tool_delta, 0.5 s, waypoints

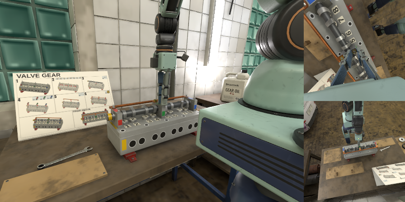R 47 160 605, 0 100 0, 32 0 -95, 21. Base. Camera 1159, 1 27 96, 100 -2 0

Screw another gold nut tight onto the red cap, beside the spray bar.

R576494470500499446500 B500500500
